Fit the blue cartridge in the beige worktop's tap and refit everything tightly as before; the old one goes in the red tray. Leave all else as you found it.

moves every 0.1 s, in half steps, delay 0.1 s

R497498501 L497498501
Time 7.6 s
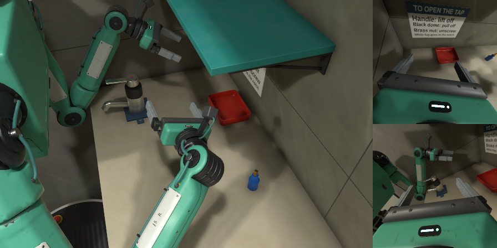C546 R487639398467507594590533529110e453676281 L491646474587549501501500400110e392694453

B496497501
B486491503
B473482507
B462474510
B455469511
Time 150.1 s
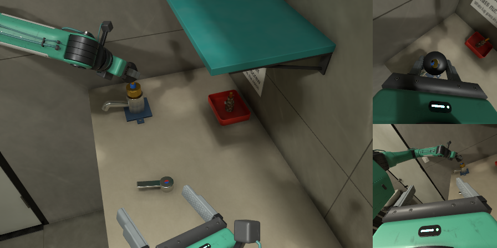C546 R485613313442507581578533553110e485651191 L452653452539572557583500444055e341586423

L498544504
L500546496
L500536496e514510502
L498520495
hold
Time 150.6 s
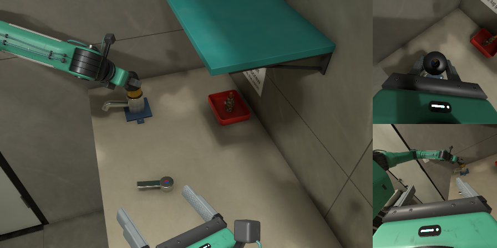C546 R485613313442507581578533553110e485651191 L452663453539572557583500444055e343589423

hold
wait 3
L501496498
L502496496
hold
hold
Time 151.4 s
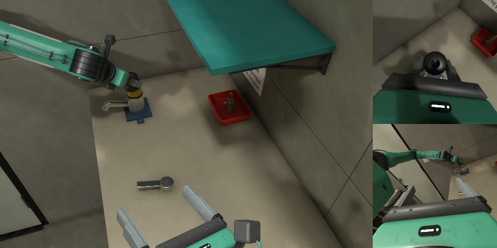C546 R485613313442507581578533553110e485651191 L452664453539572557583500444055e344589423

hold
L499504497
L498510499
L501510503
L503506503497500501500
L503506503488500508500
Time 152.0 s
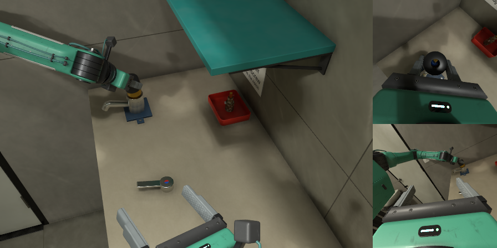C546 R485613313442507581578533553110e485651191 L452666454539572557583500444055e344590423

L501506503479500513500
L502506501476500516500
L501506498479500515500
L501506498487500512500
L499506497493500506500
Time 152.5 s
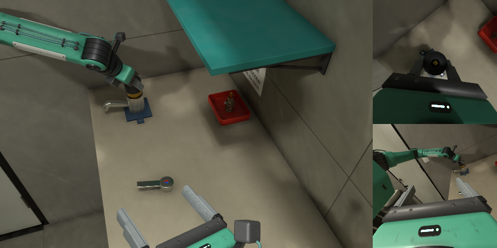C546 R485613313442507581578533553110e485651191 L453668455530584545583500444055e349589424

L499502497497500503500
hold
hold
hold
L499510497
L499524497
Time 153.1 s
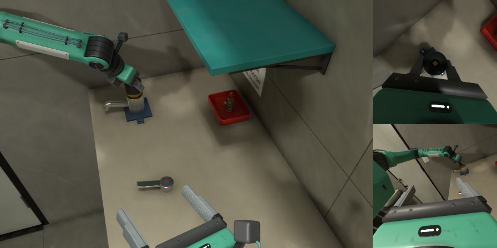C546 R485613313442507581578533553110e485651191 L453669455528587541583500444055e350589424

L499532497
L499532497
L499526497
L499534497
L499536497
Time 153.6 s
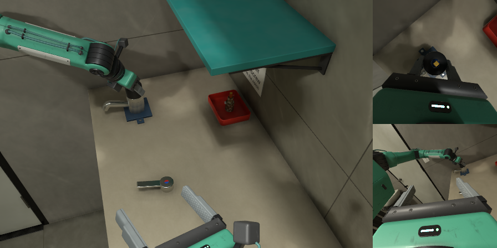C546 R484613313442507581578532553110e485650191 L453674455529586543583500444055e351592424

hold
hold
hold
L499522497
L499512497
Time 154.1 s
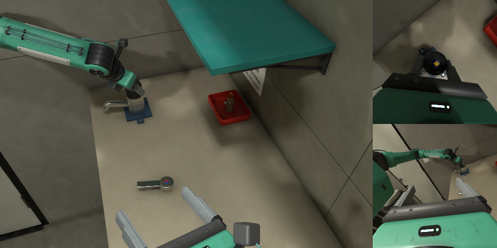C546 R484613313442507581578533553110e485651192 L453674455529586543583500444055e351592424

L499502497
L499494497
hold
L500492496
hold
hold
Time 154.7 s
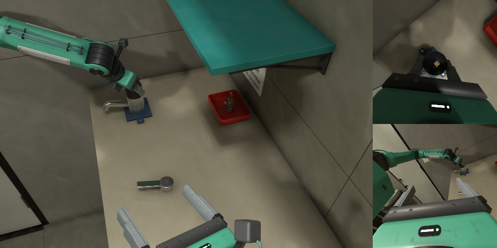C546 R485613313442507581578533553110e485651191 L453674455529586542583500444055e351592424

L500492496499500502525
hold
hold
L498500499
L497494497
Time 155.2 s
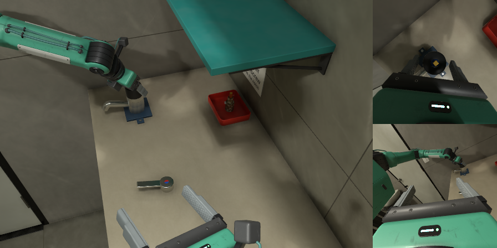C546 R485613313442507581578533553110e485650191 L453673454528586542583500444080e351591424

L494482489
L488466482
L482450475
L479440472500500500484
L481438468
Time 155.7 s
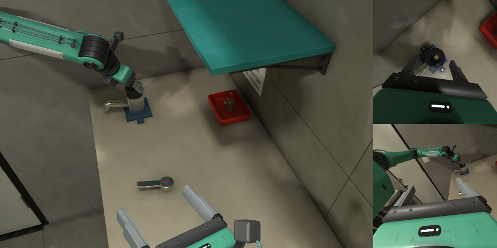C546 R485613313442507581578533553110e485651191 L450665451528586542583500444080e347588424

L483444463
L489454452500502500500
L501468435499508502500
L513484417497514501500
L524500400497516501500e528510505
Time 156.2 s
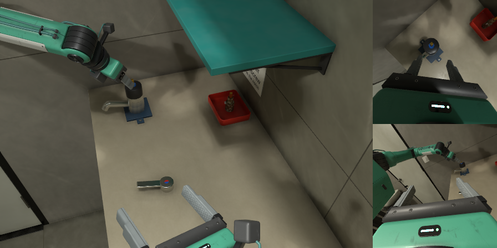C546 R485613313442507581578533553110e485651191 L448654438529587540581500441064e341584423

L529514393499518502500e538516507
L533520393500520500500
L535528393500522500500
L536530396498522499500
L538534397498522499500
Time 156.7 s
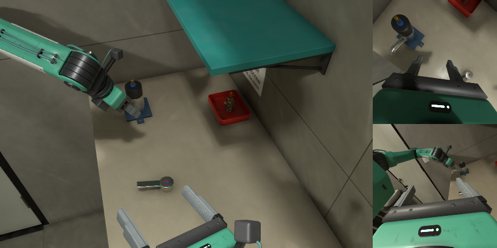C546 R485613313442507581578533553110e485650191 L457659411535587534569500427064e351589425

L538538403500520500500
L538540401500520500500
L539542404500520500500
L541546404501520498500e574546483
L542548413501520498500
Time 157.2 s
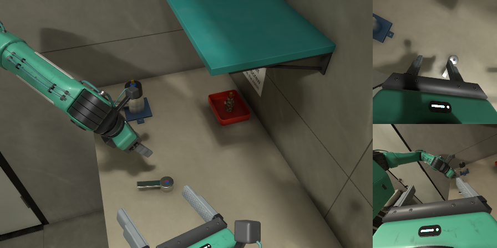C546 R485613313442507581578533553110e485650191 L467669386541587527554500416064e367601423

L538548427501516498500
L533546445501512498500
L527540466
L516528483
L506512492
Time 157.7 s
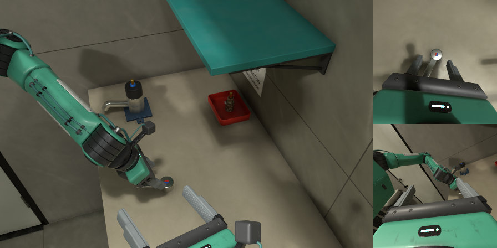C546 R485613313442507581578533553110e485650191 L477682371545587523545500411064e382612417

hold
hold
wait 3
L497498501
hold
hold
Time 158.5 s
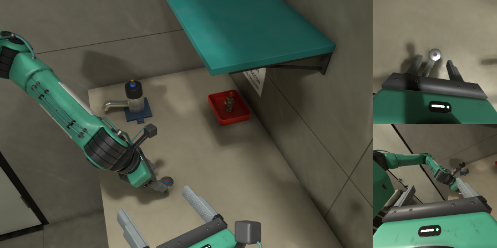C546 R485613313442507581578533553110e485650191 L477682371545587523545500411064e383613417

hold
L507516503500502500500
L514534508
L518542509500502500500
L519538508
L517530507
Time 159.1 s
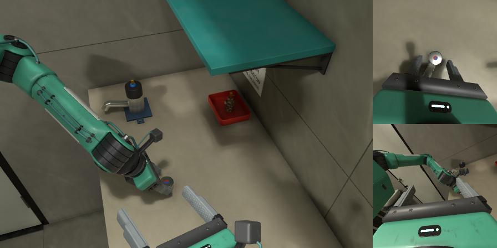C546 R485613313442507581578533553110e485650191 L480689373545587522544500410064e385615415

L511520505
L504510502
hold
hold
L498498499500500500460
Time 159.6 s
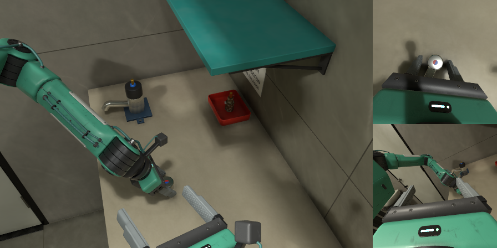C546 R485613313442507581578533553110e485650191 L482694374545587522544500410064e386617414

L498498499500500500460
L500498500500500500460
L498498499500500500461
hold
hold
hold
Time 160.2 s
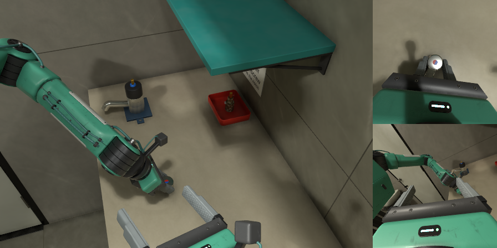C546 R485613313442507581578533553110e485650191 L482694374545587522544500410039e386617414

L498486499
L497472501
L495454511
L490440524
L482434549500496500500
L474436569500494500500
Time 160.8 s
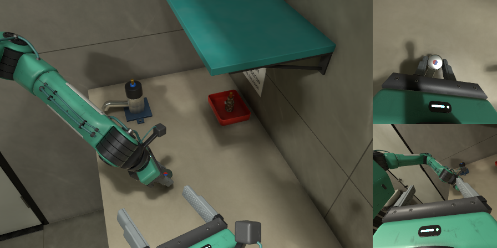C546 R485613313442507581578533553110e485650191 L482685376545587522544500410039e384612417

L469440580500494500500
L468442589500494500500
L466448590
L467452592502494501500
L465456591502494501500
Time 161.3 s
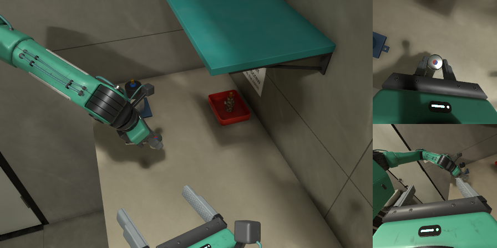C546 R485613313442507581578533553110e485650191 L474670397544587524548500412039e369599424

L464458593500494500500
L466460594500494500500
L466464594500494500500
L465468596500494500500
L463470595500494500500
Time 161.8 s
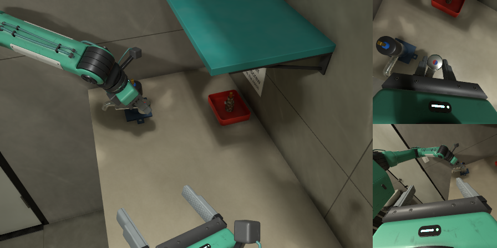C546 R485613313442507581578533553110e485650191 L466661419542587526552500415039e353588425

L463472595502494501500
L464478593502494501500
L469486582
L473496571501496498500
L483506547501498498500
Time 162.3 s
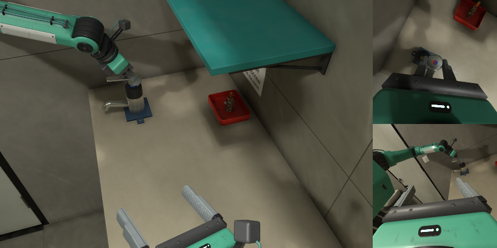C546 R485613313442507581578533553110e485650191 L456655445541587528557500418039e343582424

L489512528
L494508510
hold
hold
hold
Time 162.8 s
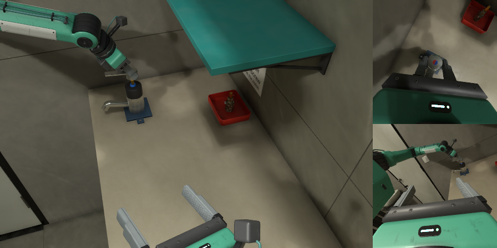C546 R485613313442507581578533553110e485650191 L453657455541587529557500418039e342582424

hold
hold
L502496496
L502496494
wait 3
L497506497
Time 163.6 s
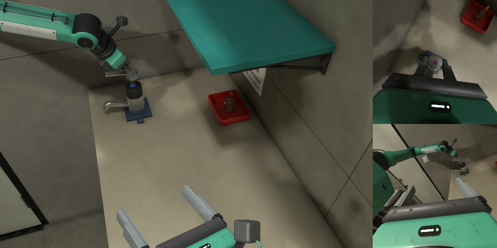C546 R485613313442507581578533553110e485650191 L453657454541587529557500418039e342582424

L495516496e506498502
L498524495
L499526497
L499524497
L499522497
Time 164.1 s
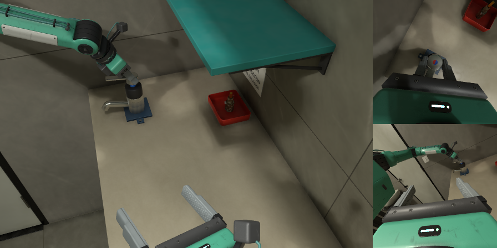C546 R485613313442507581578533553110e485651191 L453661454541586529557500418039e343583424

L500508496
L500504496499500502500
hold
hold
L500506496499500502525
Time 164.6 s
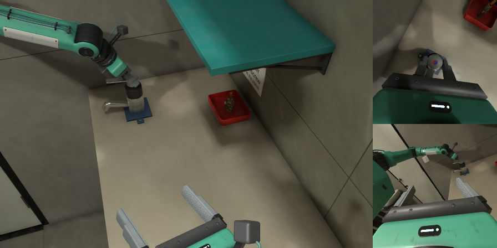C546 R485613313442507581578533553110e485651191 L453664454541586529557500418039e344584424

hold
hold
hold
L497492497
L492482493
